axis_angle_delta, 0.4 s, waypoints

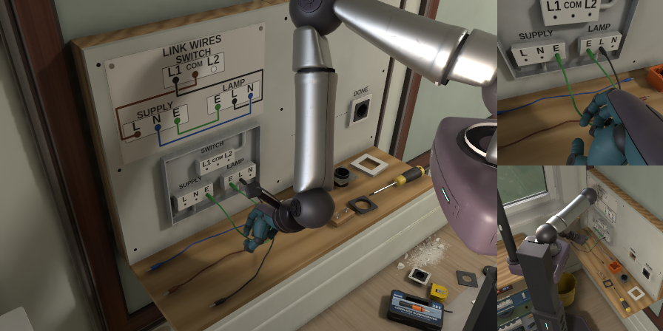R 487 -43 94, 50 17 -85, 15 -98 -10, 8, tips 17 30 106, 18 64 108, 6 43 75, -10 40 66, -21 39 60. Base. Camera 381 665 802, 11 -81 -57, -99 -14 0

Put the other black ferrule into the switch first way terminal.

position: 1.6 7.7 -3.7; rotation: -0.20 -0.03 0.98 30.2; gripper: 0.8; thumb: 0.0 0.0 0.0; index: 0.0 0.0 0.0; middle: 0.0 0.0 0.0; little: 0.1 0.0 0.0
base: 0.0 0.0 0.0
